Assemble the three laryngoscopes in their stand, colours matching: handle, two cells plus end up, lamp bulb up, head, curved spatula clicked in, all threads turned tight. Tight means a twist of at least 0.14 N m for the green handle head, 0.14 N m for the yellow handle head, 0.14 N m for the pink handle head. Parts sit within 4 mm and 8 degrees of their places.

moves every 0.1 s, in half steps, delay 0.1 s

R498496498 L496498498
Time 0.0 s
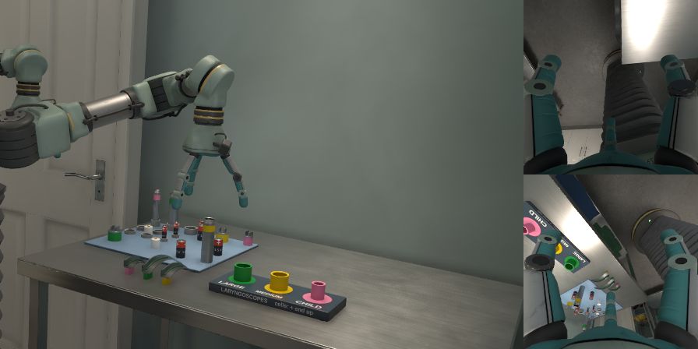C509 R478566553500600500400500505142t500418647i571541647m429541647e446517613 L350566659500600500600500495142t500582647i571459647m429459647e281518649

B500499498
B502496492
R498498498 B503492483
B505488474
B506483466
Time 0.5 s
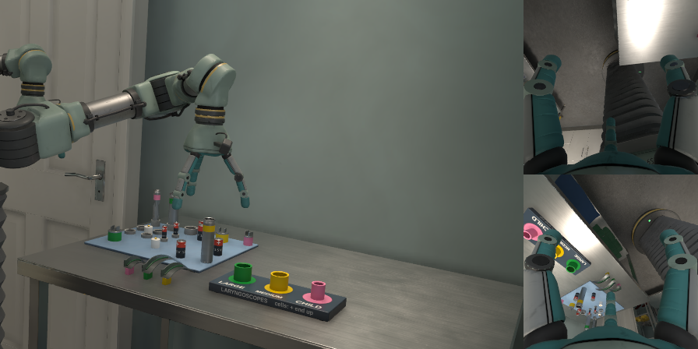C509 R480566549500600500400500508142t500418647i571541647m429541647e449517611 L355566659500600500600500492142t500582647i571459647m429459647e285518651

R502500496 B507479458
B508476450
B509473443
L496496496 B510470437
B511467432
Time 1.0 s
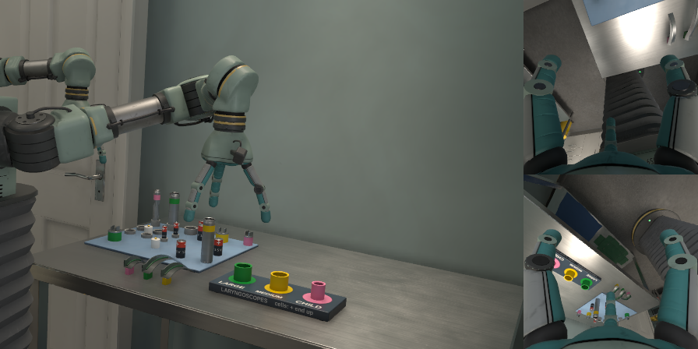C509 R490566525500600500403500526142t500418647i571541647m429541647e469518593 L387566655500600500597500474142t500582647i571459647m429459647e314518658

B512464427
B512462423
B512461419
B513459416
L494496496 B513458415
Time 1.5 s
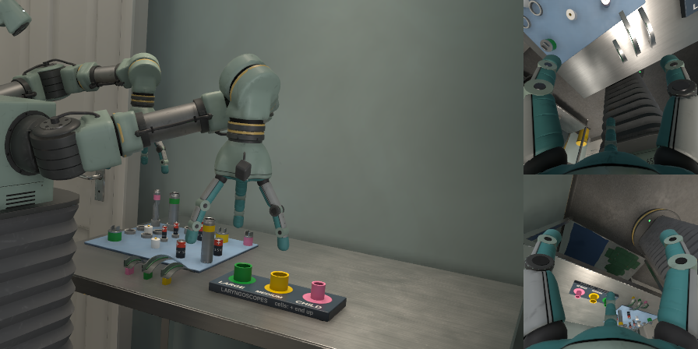C509 R498567484500600500414500551142t500418647i571541647m429541647e495517557 L434566638500600500586500449142t500582647i571459647m429459647e363518661

B513458415
B513459415
B513459415
B513460417
B512461421
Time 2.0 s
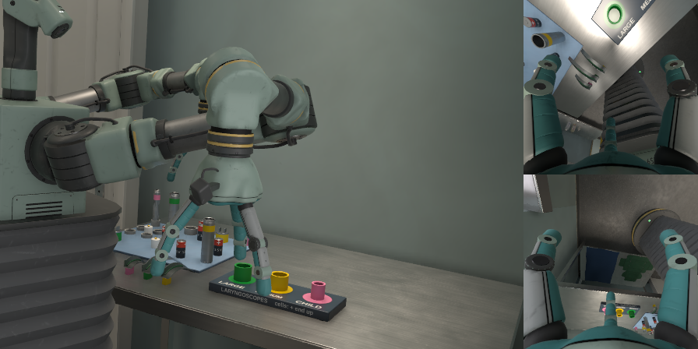C509 R491566434500600500436500577142t500418647i571541647m429541647e513517498 L482566600500600500564500423142t500582647i571459647m429459647e428518644

B512463425
B511466429
B510469434
B509471440
B509474447
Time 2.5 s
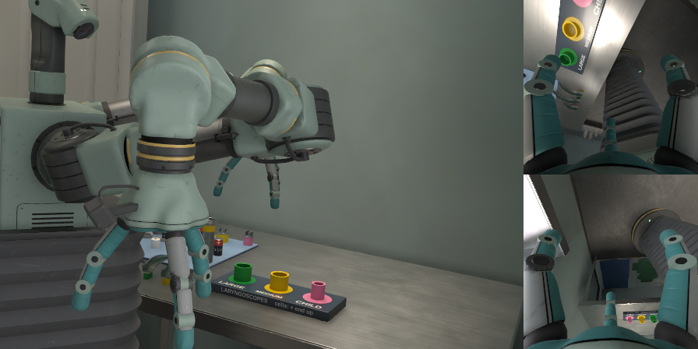C509 R476567402500600500456500590142t500418647i571541647m429541647e513517464 L507566566500600500544500410142t500582647i571459647m429459647e460518624

B508478455
B507482462
B505486470
B504490479
B502494488
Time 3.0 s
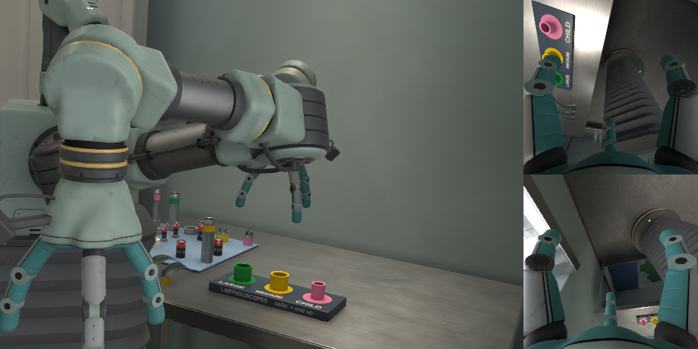C509 R464567385500600500469500595142t500418647i571541647m429541647e509517438 L518566542500600500531500405142t500582647i571459647m429459647e482518605

hold
hold
hold
hold
hold
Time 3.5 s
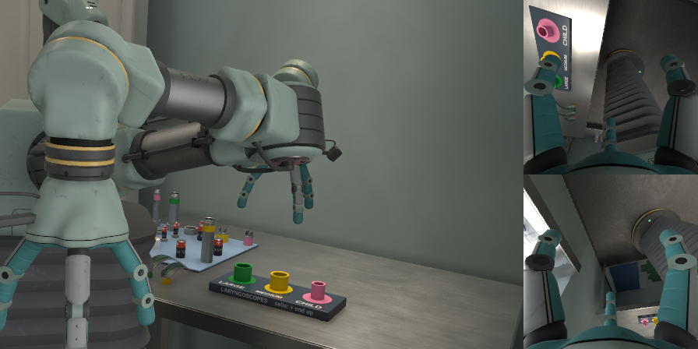C509 R462566384500600500470500596142t500418647i571541647m429541647e508517435 L518565541500600500530500404142t500582647i571459647m429459647e485518602

hold
hold
R494494504
R490490505498502504500
R486488505496504506500
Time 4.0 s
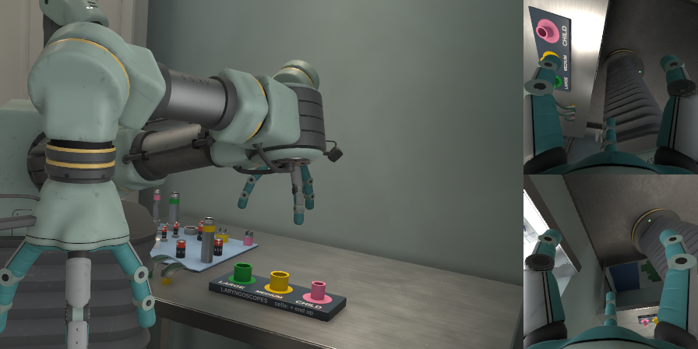C509 R462566383500600500470500596142t500418647i571541647m429541647e508517434 L518566540500600500530500404142t500582647i571459647m429459647e485518601

R482484505495508510500
R478482505493510512500e510524505
R476476506493512514500e512530505
R471472508491512517500e512532505
R467466510489514519500e514538505
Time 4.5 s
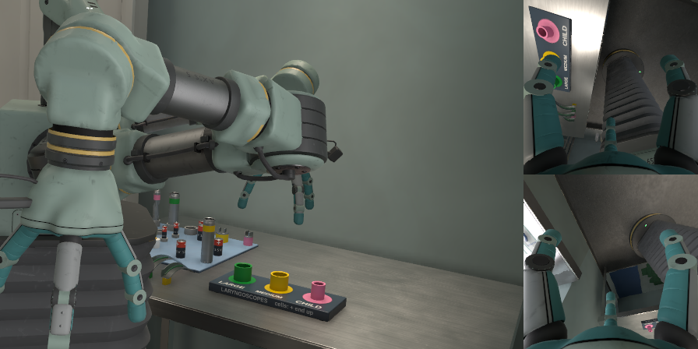C509 R459563384493600496476502597142t500418647i571541647m429541647e509520435 L518566540500600500530500404142t500582647i571459647m429459647e485518601

R465460514486516523500e516542507
R465456516484520525500e516548507
R465450520482522527500e515548509
R466446524478522529500e515558509
R468442526476522530500e513558509
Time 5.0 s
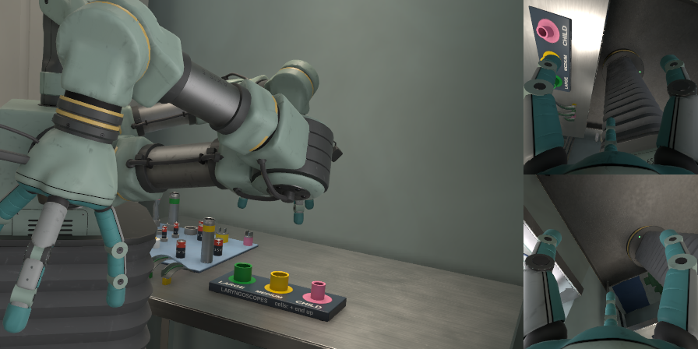C509 R452556386476596488487509599142t500418647i571541647m429541647e512527436 L518566540500600500530500404142t500582647i571459647m429459647e485518601

R472438532474524530500e513564509
R475434536470526532500e513570511
R481432543468526534500e509574509
R487432547464526534500e506578506
R494432554462526533500e504584506
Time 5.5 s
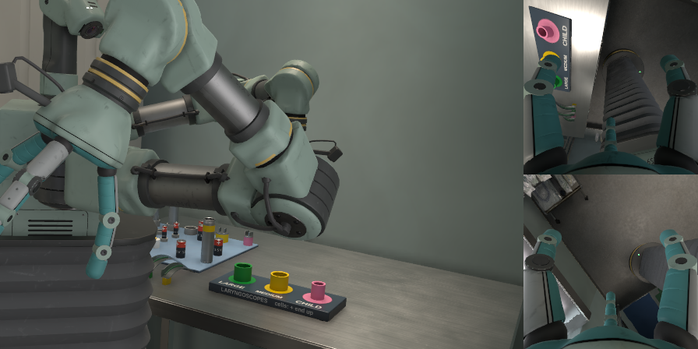C509 R447543392453585476500527596142t500418647i571541647m429541647e514539437 L518566540500600500530500404142t500582647i571459647m429459647e485518601

R502434560458526535500e500590506
R510438565454524535500e496594506
R517442571450522535500e492598505
R523448576446520534500e486598505
R529458580444518534500e480602505
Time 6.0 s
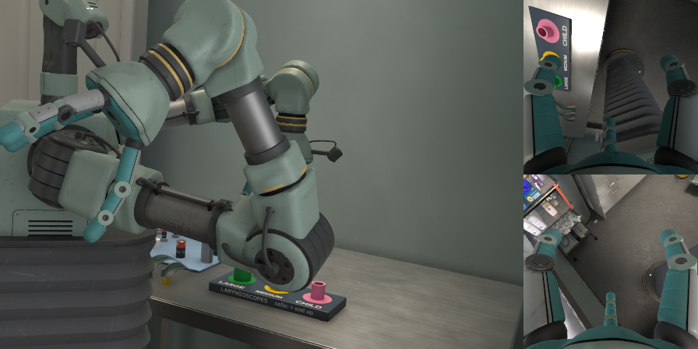C509 R448531404431562463505555583142t500418647i571541647m429541647e513556437 L518566540500600500530500404142t500582647i571459647m429459647e485518601

R535468583440514534500e472604502
R538480585438510532500e464606498
R542490585436506532500e456606495
R540502587436500532500e450606495
R540516585436494532500e442606494
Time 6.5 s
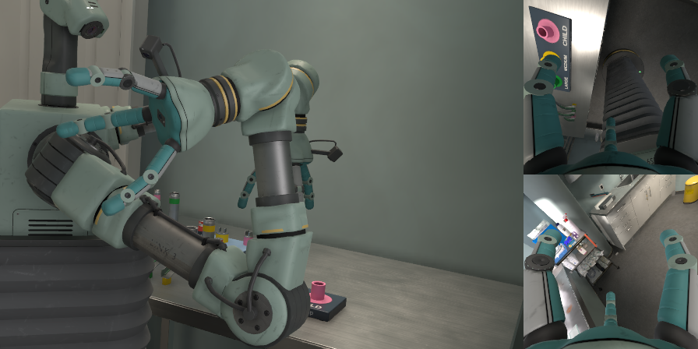C509 R455525420417526450495585553142t500418647i571541647m429541647e508575437 L518566540500600500530500404142t500582647i571459647m429459647e485518601

R536528583436490532500e432604491
R531538580434484532500e423602487
R525544578434480532500e415596482
R523540580425476535500
R524526596413478542500e403562453
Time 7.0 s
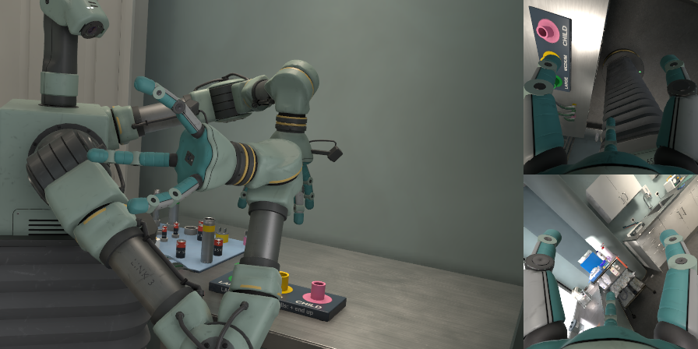C509 R463530437423477440469595504142t500418647i571541647m429541647e491598433 L518566540500600500530500404142t500582647i571459647m429459647e485518601

R523514628398492549500e404536435
R519516666392516551500e416514432
R509532695397544541500e434500439
R504550709404566524500e451494453
R508568709413576508500e466492466
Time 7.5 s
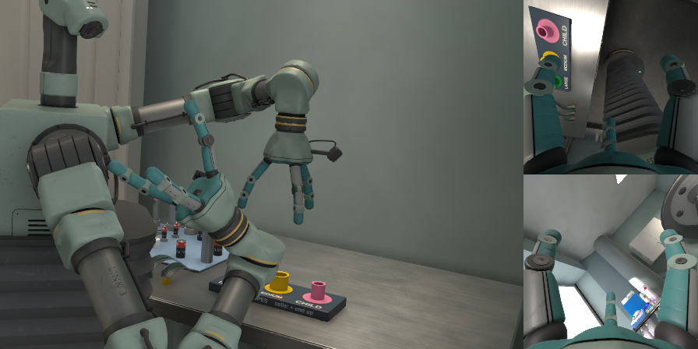C509 R467533464435429475442569455142t500418647i571541647m429541647e477603423 L518566540500600500529500404142t500582647i571459647m429459647e485518601

R523580700416580496500e478490472
R542592685420578493500e484488477
R561600670422576493500e487488479
R574604653426574495500e491488483
R581604638434570496500
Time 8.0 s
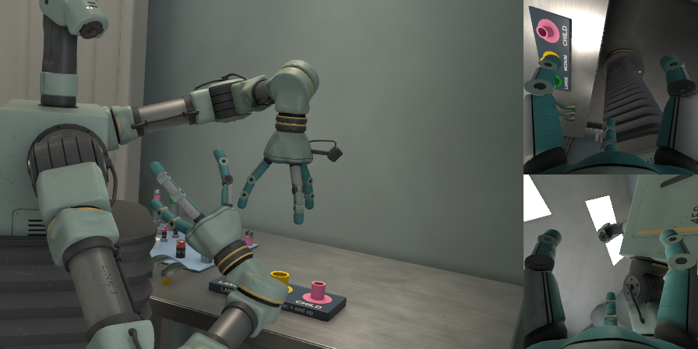C509 R472550503440435547420544459142t500418647i571541647m429541647e472602417 L518566540500600500530500404142t500582647i571459647m429459647e485518601

R578600626444566494500
R568590617455560491500e514494503
R553580610463556487500e521494509
R539568605469550486500e529494514
R527560598473546482500e531496518
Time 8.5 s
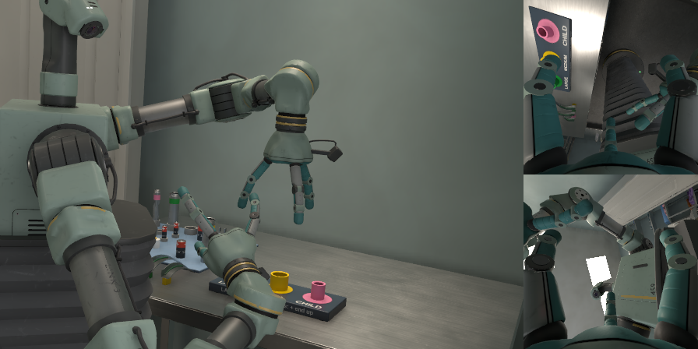C509 R486570528465460585409537480142t500418647i571541647m429541647e472601417 L518566540500600500530500404142t500582647i571459647m429459647e485518601

R522554590475542480500e535498522
R519550581477540478500e535496522
R515548571479538481500e533496522
R512544563479536481500e533494522
R510542555481536479500e531494520
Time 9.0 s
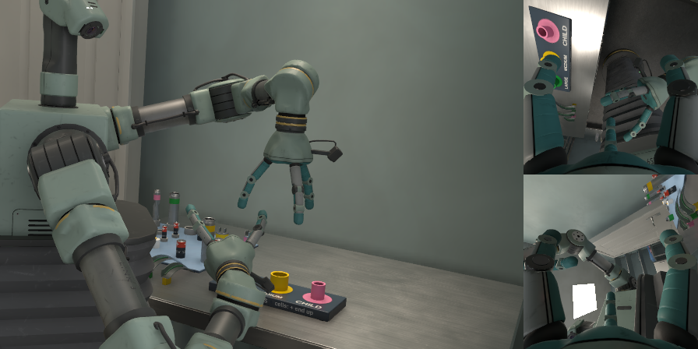C509 R491582545486476596411546499142t500418647i571541647m429541647e478601421 L518566540500600500530500404142t500582647i571459647m429459647e485518601

R511540547481534479500
R511538539481534479500
R510536531481532479500
R510532525481530479500
R509528519483528479500e527490518
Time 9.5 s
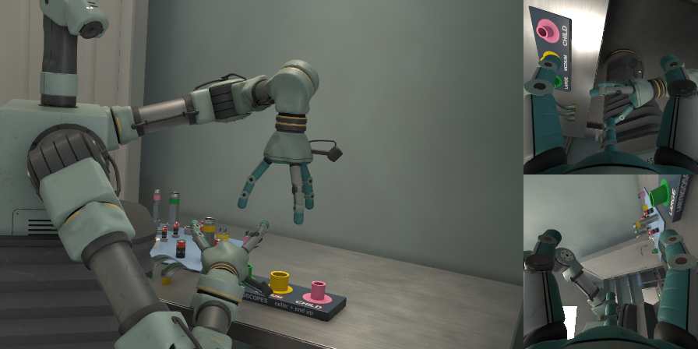C509 R494590553506489599420558511142t500418647i571541647m429541647e483600425 L518566540500600500530500404142t500582647i571459647m429459647e485518601

R509524515485528479500e529488516
R509520509485526479500
R508516505487524479500
R508512501487524481500e521492513
R506512498489522481500e519492513
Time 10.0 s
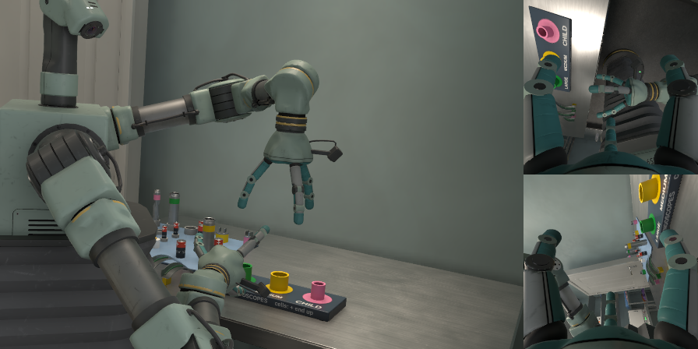C509 R496595555523496597432571518142t500418647i571541647m429541647e487598428 L518566540500600500530500404142t500582647i571459647m429459647e485518601

R506508496489520481500e519490513
R506506494489518483500e517490511
R506504494491518483500e515492511
R505504492491516485500
R503502492493516485500e513492509
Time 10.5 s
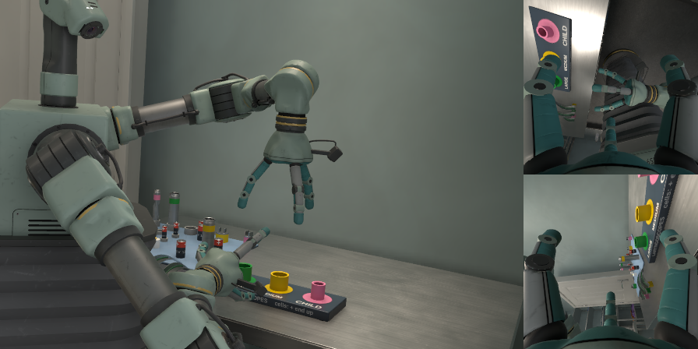C509 R499598554535500594443579522142t500418647i571541647m429541647e491597430 L518566540500600500530500404142t500582647i571459647m429459647e485518601

R503500492493514487500e513492509
R503498492495512488500e513492509
R503498492495510490500e512492507
R500498494497508492500e510494505
R500498494496508494500
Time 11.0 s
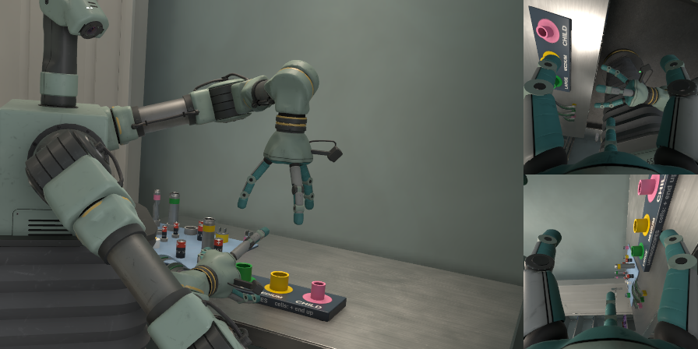C509 R500598552543500590452585523142t500418647i571541647m429541647e493596432 L518566540500600500529500404142t500582647i571459647m429459647e485518601

R500498496496506494500
hold
hold
R498498500500502498500
hold
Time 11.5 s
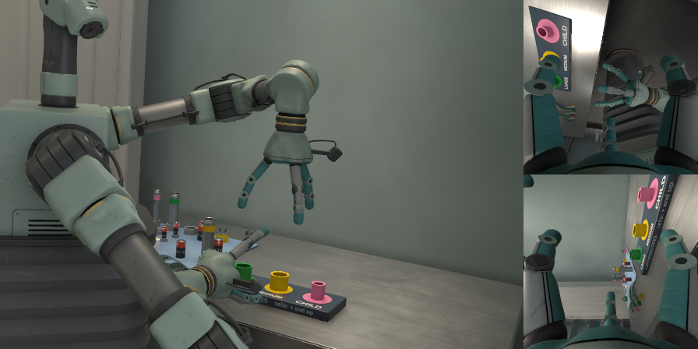C509 R501598551546500589455586523142t500418647i571541647m429541647e493596432 L518566540500600500530500404142t500582647i571459647m429459647e485518601

hold
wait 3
R496496502
R494494504
hold
hold
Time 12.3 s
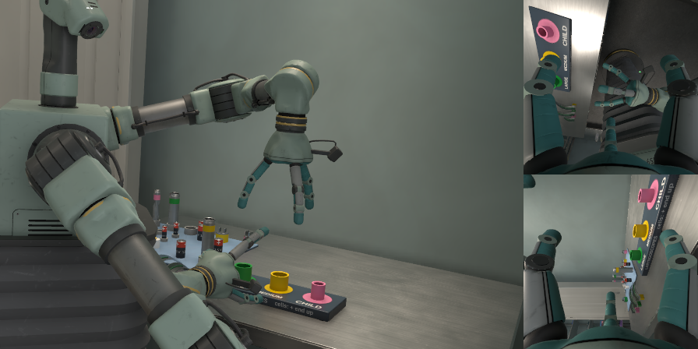C509 R501598551547500588456587524142t500418647i571541647m429541647e493596432 L518566540500600500530500404142t500582647i571459647m429459647e485518601

hold
hold
R517510517503502492500t500508500i493496500m507496500e509502517 L489482521
R538522535505504486500t500512500i490494500m510494500 L477470547500498500500t500496500i496502500m504502500
R549540553505504486500t500511500i490494500m510494500 L462474584502498498500t500488500i489506500m511506500
R542550563t500508499i491495499m509495499 L448488613502496498500t500488500i490506500m510506500
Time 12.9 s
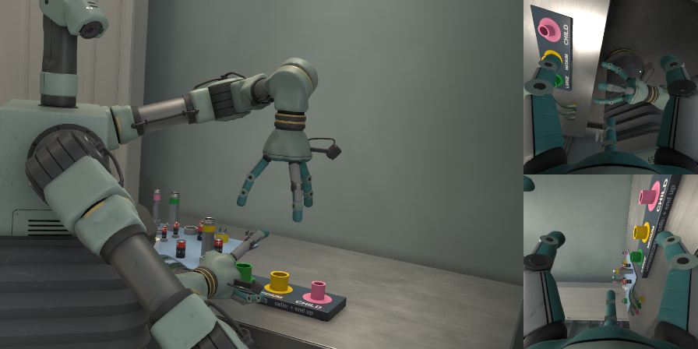C509 R503599553547497588458587525133t500425647i564537647m436537647e494597434 L517564542500600500530500404142t500581647i570460647m430460647e484517603

R522556562498500502500t500506500i491495500m509495500 L439502632t500490500i491506500m509506500
R502552554493496512500t500505500i490495500m510495500 L435510638502496500500t500494500i491506500m509506500
R492538536493496514500t500506500i490494500m510494500 L434514640502496500500t500495500i490505500m510505500e435522626
Rt500507500i490494500m510494500 L435514638504496500500t500495500i490505500m510505500
Rt500508500i490494500m510494500 L435514638504496500500t500494500i490505500m510505500
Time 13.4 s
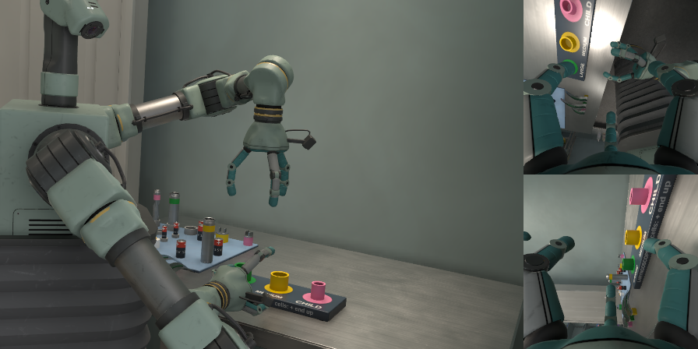C509 R507609564547499588457587524100t500438647i548528647m452528647e495602445 L505564569501600501532501405108t500565647i552470647m448470647e471518631

Rt500508500i490494500m510494500 L435514638504496500500t500493500i490506500m510506500
Rt500508500i490494500m510494500 L434516640t500492500i490506500m510506500
Rt500509500i496497500m504497500 L434516640502496500500t500491500i490506500m510506500
Rt500509500i496497500m504497500 L434516640504496500500t500491500i490506500m510506500
Rt500511500 L435514638t500491500i489506500m511506500
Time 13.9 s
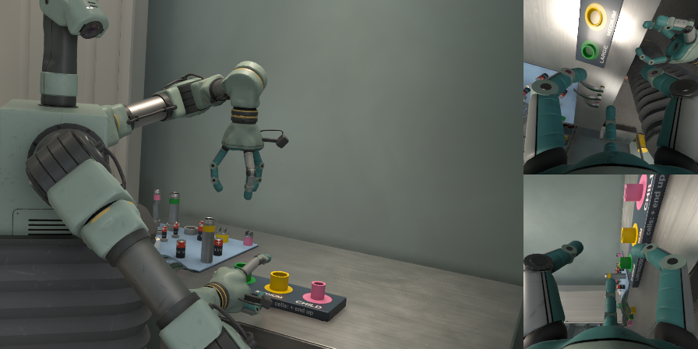C509 R507610565547500589456587523074t500449647i536521647m464521647e495602445 L494567594501600503534502406081t500555647i539477647m461477647e455521649

Rt500503500i493496499m507496499 L435514638504496500500t500490500i489506500m511506500
Rt500512497i481490494m519490494 L435514638504496498500t500488500i489507500m511507500
Rt500503499i497499499m503499499 L435514638t500488500i490506500m510506500
Rt500502500i505503501m495503501 L435514638504496500500t500487500i495503500m505503500
L435514638504496500500t500487499i496502499m504502499
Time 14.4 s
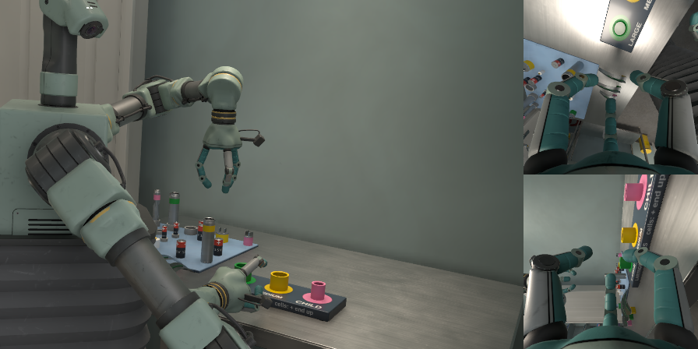C509 R507610565546500589456587523048t500462645i526515644m474515644e495602445 L481571624502600505537504407043t500536647i523487647m477487647e424525666

L437514636504496500500t500497499i495503498m505503498
L437514636504496498500t500489496i484510493m516510493
L437514636t500497500i499500500m501500500
L435514636504496498500t500488497i489506495m511506495
L435514638504496500500t500502502i508495503m492495503
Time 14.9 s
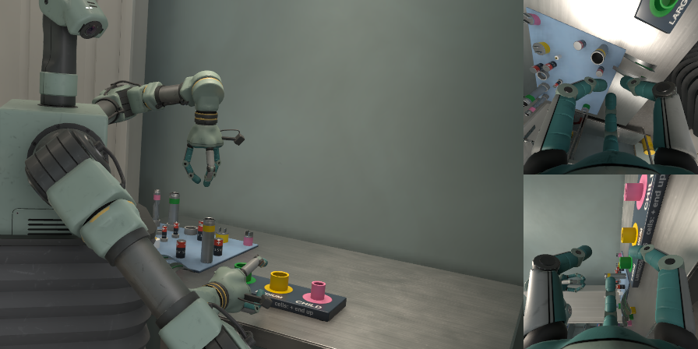C509 R507610565547500589456587523061t500461646i533519646m467519646e495602445 L470574649502600507539505408018t500523645i512493643m488493643e405530670

L435516638504496500500t500501502
L437514636504496500500
R500498498 L437514636504496500500
L437514636504496500500
L435514636504496500500
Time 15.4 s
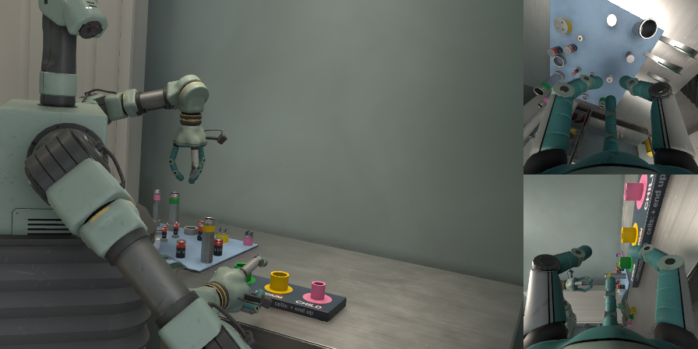C509 R507610565547500589456587523061t500461646i533519646m467519646e495602445 L457577676502600508541507409029t500523647i520489646m480489646e388537671

L435514636
L435514636504496500500
L435514638506496498500
L435514638
L435514636506496500500
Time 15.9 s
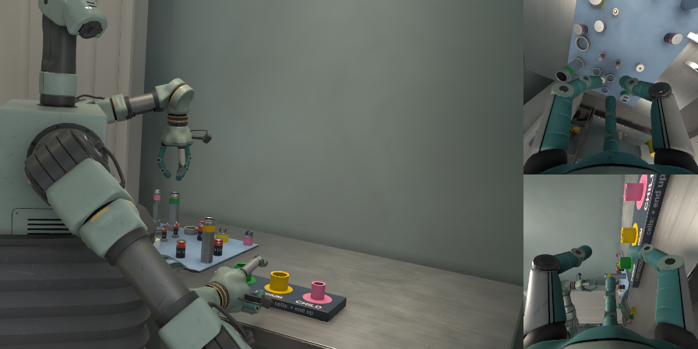C509 R507610565547500589456587523061t500461646i533519646m467519646e495602445 L445581703502599510544508411030t500523647i520488646m480488646e381541670

L437512636
L437512634504496500500
L441514628
L444518618506496498500
L458528591
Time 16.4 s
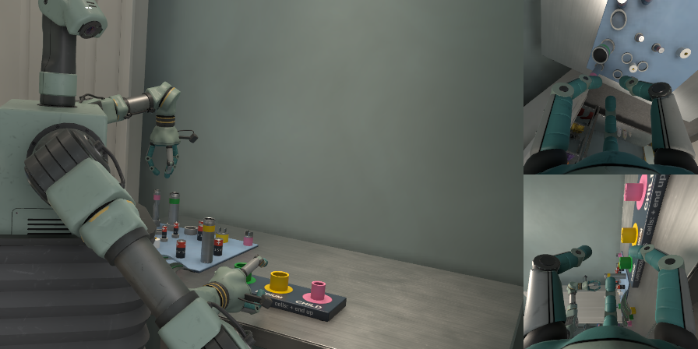C509 R507610565547500588456587523061t500461646i533519646m467519646e495602445 L431585733502599511546509412030t500523647i520488646m480488646e389539671

L472540560
L486536529
L493524512
hold
hold
